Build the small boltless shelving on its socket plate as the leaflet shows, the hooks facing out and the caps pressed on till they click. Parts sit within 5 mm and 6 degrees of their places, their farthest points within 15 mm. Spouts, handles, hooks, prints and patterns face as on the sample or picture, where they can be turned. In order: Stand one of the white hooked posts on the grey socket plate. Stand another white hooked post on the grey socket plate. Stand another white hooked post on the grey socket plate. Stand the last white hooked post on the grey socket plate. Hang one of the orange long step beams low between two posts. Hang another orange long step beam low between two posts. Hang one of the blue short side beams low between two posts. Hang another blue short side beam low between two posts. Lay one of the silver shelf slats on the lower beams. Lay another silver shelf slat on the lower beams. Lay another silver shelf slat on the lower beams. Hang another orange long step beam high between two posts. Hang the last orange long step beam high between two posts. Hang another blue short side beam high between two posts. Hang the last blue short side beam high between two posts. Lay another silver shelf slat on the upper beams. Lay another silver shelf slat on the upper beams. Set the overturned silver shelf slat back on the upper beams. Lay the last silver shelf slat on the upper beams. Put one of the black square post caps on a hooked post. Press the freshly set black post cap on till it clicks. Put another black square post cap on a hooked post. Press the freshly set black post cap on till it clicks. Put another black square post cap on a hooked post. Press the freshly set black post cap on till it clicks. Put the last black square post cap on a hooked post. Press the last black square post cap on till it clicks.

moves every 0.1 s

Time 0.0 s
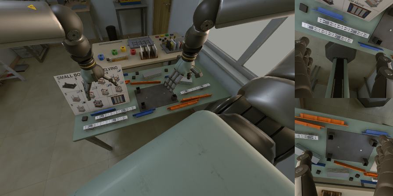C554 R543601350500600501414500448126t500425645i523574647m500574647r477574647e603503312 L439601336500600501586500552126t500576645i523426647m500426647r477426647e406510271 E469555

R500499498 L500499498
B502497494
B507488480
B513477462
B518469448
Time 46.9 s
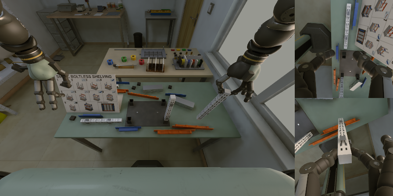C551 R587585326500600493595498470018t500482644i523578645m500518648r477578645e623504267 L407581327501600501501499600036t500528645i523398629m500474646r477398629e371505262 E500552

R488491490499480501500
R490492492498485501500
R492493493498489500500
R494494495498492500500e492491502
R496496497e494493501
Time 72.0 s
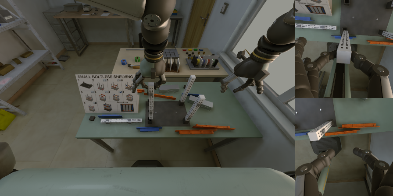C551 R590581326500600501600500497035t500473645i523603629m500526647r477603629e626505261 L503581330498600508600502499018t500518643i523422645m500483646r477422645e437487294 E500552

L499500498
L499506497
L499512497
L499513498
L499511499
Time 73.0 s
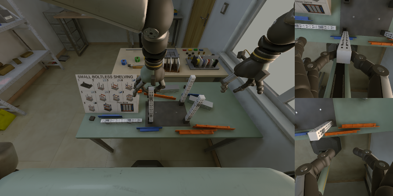C551 R590581326500600501600500497035t500473645i523603629m500526647r477603629e626505261 L503587330498600508600502499018t500518643i523422645m500483646r477422645e437490297 E500552

hold
hold
L498500499501500500500
L499501498502500501500
L499501498502500501500
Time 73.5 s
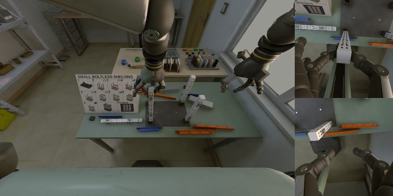C551 R590581326500600501600500497035t500473645i523603629m500526647r477603629e626505261 L503588330497599510600503499018t500518643i523422645m500483646r477422645e438490297 E500552

L499500498502500501500
L499500498502500501500
hold
hold
hold
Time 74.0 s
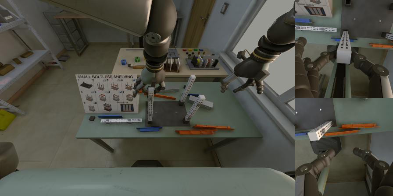C551 R590581326500600501600500497035t500473645i523603629m500526647r477603629e626505261 L503588330496599512600504499018t500518643i523422645m500483646r477422645e439490297 E500552

L498499501
L498500502
L498501501
L499502500
L499504499
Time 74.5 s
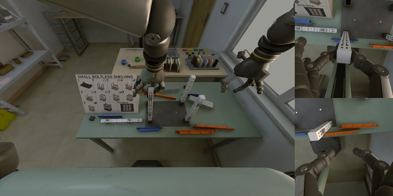C551 R590581326500600501600500497035t500473645i523603629m500526647r477603629e626505261 L503589331496599512600504499018t500518643i523422645m500483646r477422645e439490297 E500552

L499505498
L499505498
L499503499
L499501499
L499500499
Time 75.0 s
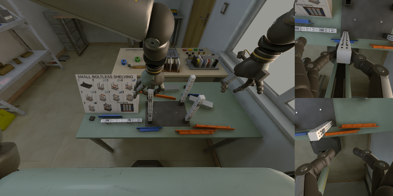C551 R590581326500600501600500497035t500473645i523603629m500526647r477603629e626505261 L503592331496599512600504499018t500518643i523422645m500483646r477422645e439491298 E500552

hold
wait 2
L499501497501500500500
L499503496
L500506495
L500510496
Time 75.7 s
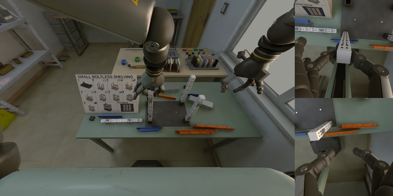C551 R590581326500600501600500497035t500473645i523603629m500526647r477603629e626505261 L503594330496599512600504499018t500518643i523422645m500483646r477422645e439492299 E500552

L499514498501501500500
L499516499
L499514498500500500500
L498510498
L498505499
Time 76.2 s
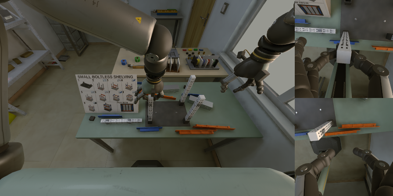C551 R590581326500600501600500497035t500473645i523603629m500526647r477603629e626505261 L503602330496599513600504499018t500518643i523422645m500483646r477422645e441496302 E500552

L499502499
hold
Lt500469483m500548465
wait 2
Lt500483493m500528486
Lt500499500m500501500
Lt500501500m500500501
Lm500499500
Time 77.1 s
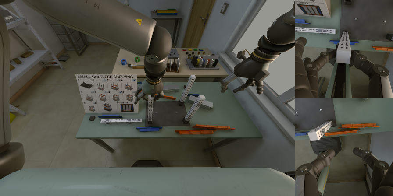C551 R590581326500600501600500497035t500473645i523603629m500526647r477603629e626505261 L503602330496599513600504499022t500520644i523422645m500481647r477422645e441496303 E500552

Lt500501500
Lm500500499
Lt500505500i500498499m500496499r500498499
Lt500511501i500488494m500490500r500488494
Lt500516500i500486492m500486500r500486492
Lt500515501i500486492m500487501r500483490
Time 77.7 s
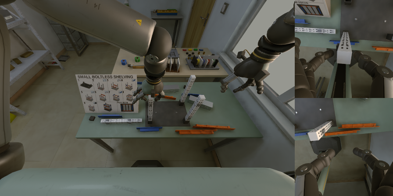C551 R590581326500600501600500497035t500473645i523603629m500526647r477603629e626505261 L503602330496599513600504499043t500531644i523411639m500470646r477412639e441496303 E500552

Lt500510501i500487491r500485490
Li500490492r500489492
Lt500502500i500492494m500498500r500494495
Li500495496r500498498
Lr500497497
hold
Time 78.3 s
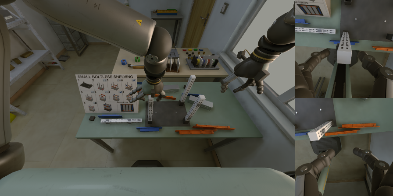C551 R590581326500600501600500497035t500473645i523603629m500526647r477603629e626505261 L503602330496599513600504499057t500538645i523397629m500464647r477401632e441496303 E500552

hold
hold
L499496499
L499489499
L499480499
L499472499e498485487
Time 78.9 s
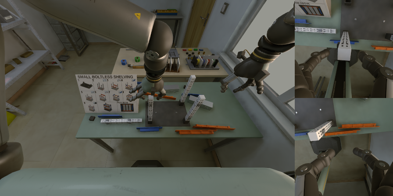C551 R590581326500600501600500497035t500473645i523603629m500526647r477603629e626505261 L503598330496599513600504499057t500538645i523397629m500464647r477400632e440494301 E500552

L495472498500498500500
L488481498500495500500
L477491499500491499500
L465496500499486498500
L459504500499482497500
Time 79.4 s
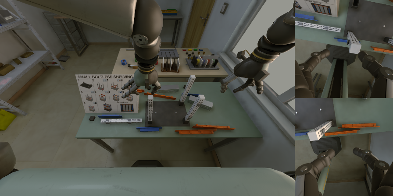C551 R590581326500600501600500497035t500473645i523603629m500526647r477603629e626505261 L494589330496599512599503513057t500538645i523397629m500464647r477400632e430490297 E500552

L458514499500481497500
L458525498501479497500
L457535497502477497500e464521506
L455542497502475496500e463524505
L452545498502474495500
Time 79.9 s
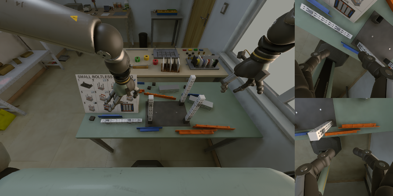C551 R590581326500600501600500497035t500473645i523603629m500526647r477603629e626505261 L471604330498599512585495552057t500538645i523397629m500464647r477400632e409500299 E500552

L452544498502474495500
L452544497502474496500e455541500
L452545497502473496500e450555497
L452545497502473496500e448564490
L452544497503474496500e453558481
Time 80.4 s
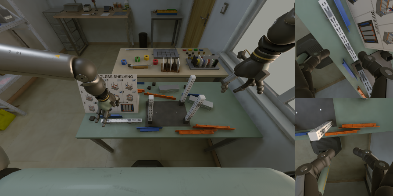C551 R590581326500600501600500497035t500473645i523603629m500526647r477603629e626505261 L446629329500599515549487586057t500538645i523397629m500464647r477400632e383525297 E500552

L452545497503474496500e457554473
L454543498502475496500e465542470
L457540498502476496500e472535469
L466533499502481497500e480528474
L476526498502487498500
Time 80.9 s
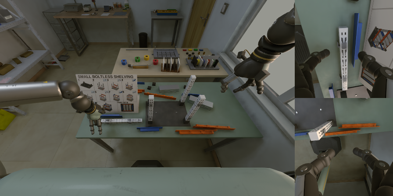C551 R590581326500600501600500497035t500473645i523603629m500526647r477603629e627505261 L422652329501598519506481598057t500538645i523398629m500464647r477400632e366548281 E500552

L486520499501492499500
L495516499
L500511499
L501505500
hold
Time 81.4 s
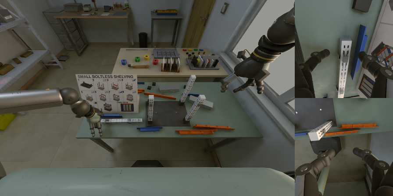C551 R590581326500600501600500497035t500473645i523603629m500526647r477603629e626505261 L418660329500598520499480598057t500538645i523398629m500464647r477400632e364552280 E500552

hold
hold
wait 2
L502500499
hold
hold
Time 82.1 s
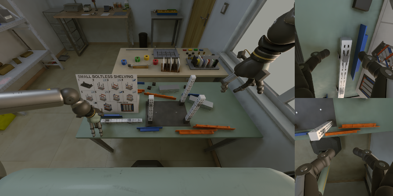C551 R590581326500600501600500497035t500473645i523603629m500526647r477603629e626505261 L419660329500598520499480598057t500538645i523398629m500464647r477400632e365552280 E500552

hold
L500503501501500500500t500497500m500504500r500497497
L499508502502500500500t500493500m500507500
L499514502t500490500m500510500
L499516502t500488500m500511500
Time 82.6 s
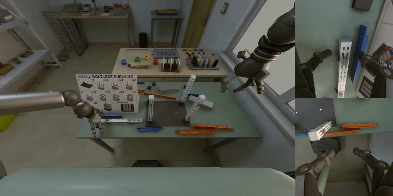C551 R590581326500600501600500497035t500473645i523603629m500526647r477603629e626505261 L419664330500598521499479598047t500534645i523398629m500469647r477401632e365554281 E500552

L500515502t500488500m500512500
L500511502t500488500m500512500
L500506501t500496500m500502500e501507501
L500503500t500498499i500501501m500504498r500498498e500507499
Lt500496498i500504503m500509496r500501500e499504499
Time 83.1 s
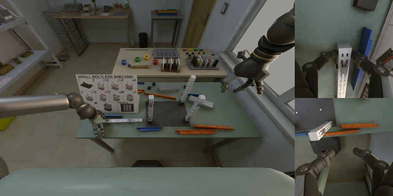C551 R590581326500600501600500497035t500473645i523603629m500526647r477603629e626505261 L419669332500598521499479598025t500523645i523398629m500480647r477401633e366558282 E500552

Lt500492497i500507506m500514495r500504503
Lt500492497i500507505m500512496r500505504
Lt500489497i500506505m500513496r500504503
Li500506505r500504503
Lt500490497i500507504
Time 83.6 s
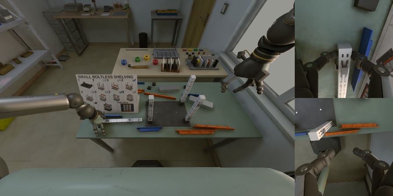C551 R590581326500600501600500497035t500473645i523603629m500526647r477603629e626505261 L419670331500598521499479598021t500521644i523406636m500482646r477408638e366558282 E500552

Li500506504m500514495r500503502
Li500505503
L500499500i500507504r500503502
L501494500
L503486500
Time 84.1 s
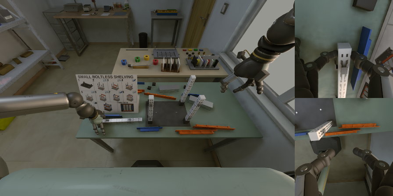C551 R590581326500600501600500497035t500473645i523603629m500526647r477603629e627505261 L419668332500598521499479598021t500520644i523415641m500482646r477411640e366558282 E500552

L506473499i500506503m500515494r500502501
L508462498i500506503
L512456499500500500500
L516454500498500500500i500504502r500503502
L521452501497500500500e511477516
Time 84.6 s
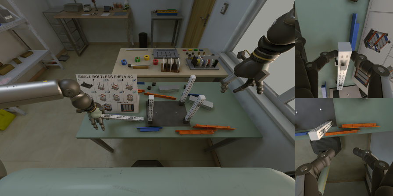C551 R590581326500600501600500497035t500473645i523603629m500526647r477603629e627505261 L425647331500598520499480598021t500521644i523421645m500482646r477413641e366550282 E500552

L526452501497500500500e514474519
L532451501496500500500e521468524
L535452500495500500500r500499499e527458525
L538455501495500500500e534453525
L542458501496500500500e539452523
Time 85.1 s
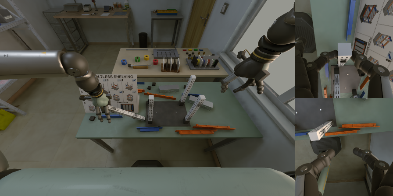C551 R590581326500600501600500497035t500473645i523603629m500526647r477603629e626505261 L444621332500599512499488599020t500521644i523422645m500483646r477414642e378530293 E500552

L543465500496500500500m500514495r500502501e539461520
L543469501496500499500e538471518
L545474501496500499500e542471516
L547478501496500499500r500503501e545474515
L546483500497500500500
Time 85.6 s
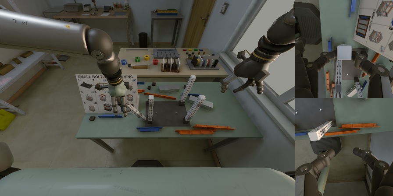C551 R590581326500600501600500497035t500473645i523603629m500526647r477603629e626505261 L468607332500600505499495600020t500520644i523422645m500483646r477418643e400512303 E500552

L547485500497500500500
L544489500r500504501
L541493500499500499500
L528497499499500499500
L516499499
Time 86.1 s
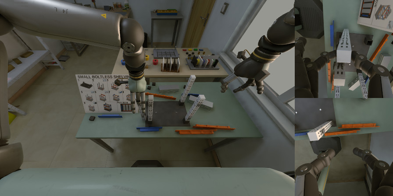C551 R590581326500600501600500497035t500473645i523603629m500526647r477603629e626505261 L489602332500600502499498600020t500520644i523422645m500483646r477422644e420509309 E500552

L506500499
L501501500
hold
hold
hold
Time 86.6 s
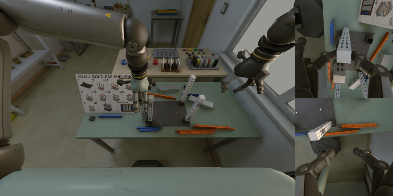C551 R590581326500600501600500497035t500473645i523603629m500526647r477603629e626505261 L491602332500600502499498600020t500520644i523422645m500483646r477422645e422509310 E500552

L499494499t500483493i500497498m500527487r500497499e501495497
L500486499t500472486i500496498m500541474r500496499e502489494
L500479500t500467482i500498499m500546467r500498500e503483490
L499476501501498500500t500466481i500501500m500546467r500501501e504480488
L500481507500494500500r500503501e507486492
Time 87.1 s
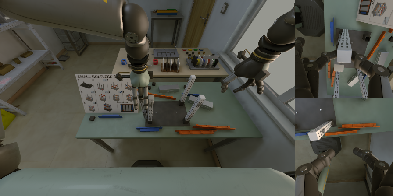C551 R590581326500600501600500497035t500473645i523603629m500526647r477603629e626505261 L491594333500600502496498600018t500519644i523420644m500484645r477420644e423502306 E500552

L503487515500489500500i500502501
L506488526500482500500i500501501
L508487532499476500500e525498502
L508487530499472500500e527495500
L506488524500471500500e523498501
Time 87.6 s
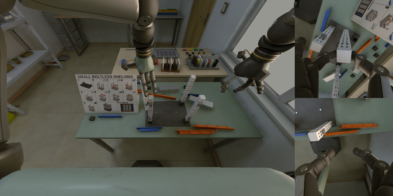C551 R590581326500600501600500497035t500473645i523603629m500526647r477603629e626505261 L495587347499600500456500590018t500519644i523422645m500484645r477422645e433500305 E500552

L503492516500471500500e517498500
L500496510500470500500e511501501
L500496508500468499500e507504503
L500497507500468499500e507502502
L501497507500468500500e507502502
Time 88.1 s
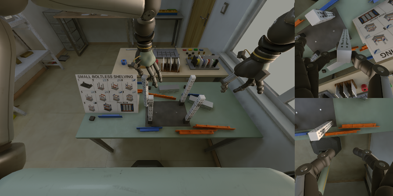C551 R590581326500600501600500497035t500473645i523603629m500526647r477603629e626505261 L497586354501600499414501550018t500519644i523422645m500484645r477422645e438500306 E500552

L501497507500468500500e507505504
L501497506499468499500e506503502
L500497506499468499500e505503502
L500497506500468499500e505505504
L501498506500468499500e506503502
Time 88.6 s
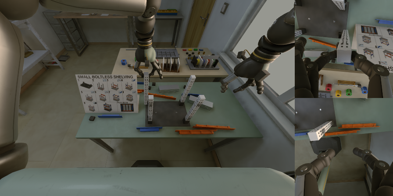C551 R590581326500600501600500497035t500473645i523603629m500526647r477603629e626505261 L498585358503600499400503492018t500519644i523422645m500484645r477422645e440502307 E500552

L501497506500468499500e507502502
L501496506499468500500e508502501
L501496506499468500500e507503502
L501497506500468499500e506504503
L501498507500467499500e506503501
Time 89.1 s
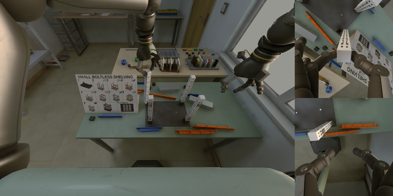C551 R590581326500600501600500497035t500473645i523603629m500526647r477603629e626505261 L499584362505600500423503436018t500519644i523422645m500484645r477422645e442503307 E500552

L501499507500468499500e507504502
L502499509500468499500e507507505
L503501510500468499500e509506504
L503502511501469499500e509507504
L503501510501471499500e508510505
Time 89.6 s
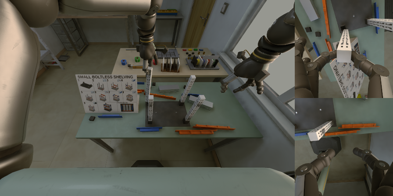C551 R590581326500600501600500497035t500473645i523603629m500526647r477603629e626505261 L501585368506600503473505404018t500519644i523422645m500484645r477422645e445505309 E500552

L502501508501476499500e508510505
L501502506501483499500e507508504
L500503502501491499500
L499505500500496500500
L498503499500499500500
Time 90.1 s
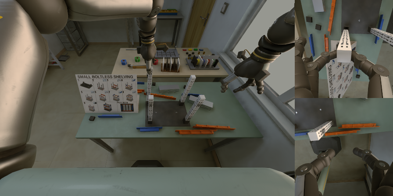C551 R590581326500600501600500497035t500473645i523603629m500526647r477603629e626505261 L502587371506600505495505400018t500519644i523422645m500484645r477422645e447509311 E500552

L499501498
hold
hold
hold
hold
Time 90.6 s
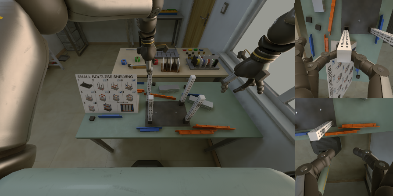C551 R590581326500600501600500497035t500473645i523603629m500526647r477603629e626505261 L502587371506600505495505400018t500519644i523422645m500484645r477422645e447509311 E500552

hold
L497499498
hold
hold
hold
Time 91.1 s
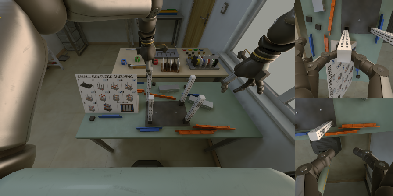C551 R590581326500600501600500497035t500473645i523603629m500526647r477603629e626505261 L501587371506600505495505400018t500519644i523422645m500484645r477422645e446509311 E500552

L499499498500500499500
L499500498500500497500
L499500499500499497500
L499500499499500497500
hold
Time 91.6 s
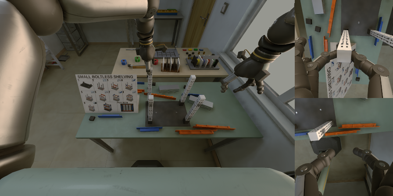C551 R590581326500600501600500497035t500473645i523603629m500526647r477603629e626505261 L502588371510599504495505400018t500519644i523422645m500484645r477422645e443510312 E500552

L499499498500500499500
hold
hold
hold
L499500499
L500502499
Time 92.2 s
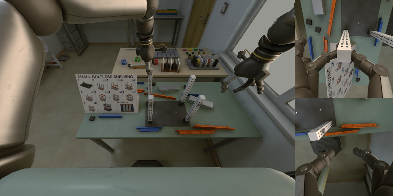C551 R590581326500600501600500497035t500473645i523603629m500526647r477603629e626505261 L502588371511599504496505400018t500519644i523422645m500484645r477422645e443510312 E500552

L501502498
L500502498
L499504498
L498505499
L498504499
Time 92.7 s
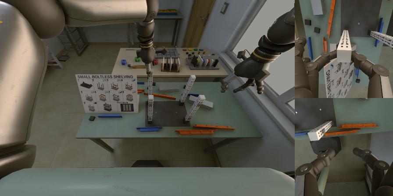C551 R590581326500600501600500497035t500473645i523603629m500526647r477603629e626505261 L502591371511599504495505400018t500519644i523422645m500484645r477422645e442512313 E500552

L499503499
hold
L499500498
hold
hold
hold
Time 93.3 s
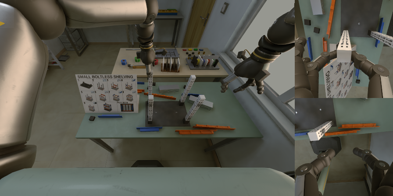C551 R590581326500600501600500497035t500473645i523603629m500526647r477603629e626505261 L502592371511599504495505400018t500519644i523422645m500484645r477422645e442512313 E500552

L498500499
L497503499500500499500
L497508499
L497511499
L498513499
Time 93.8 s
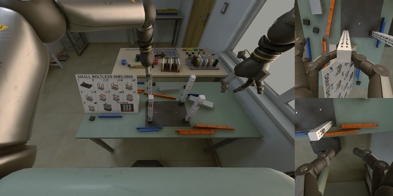C551 R590581326500600501600500497035t500473645i523603629m500526647r477603629e626505261 L502597371511599504496505400018t500519644i523422645m500484645r477422645e441514314 E500552

L499515498
L499513498
L499509498
L499504498
L499501498
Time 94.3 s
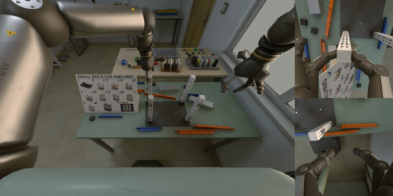C551 R590581326500600501600500497035t500473645i523603629m500526647r477603629e626505261 L502602371511599504496505400018t500519643i523422645m500484645r477422645e440518316 E500552

hold
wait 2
Rt500498501i500498502m500502501r500498502 L498501499
Rt500486504i500492507m500514503r500492507
Rt500473504i500482513m500526503r500482513
Rt500461501i500475515m500540500r500477515
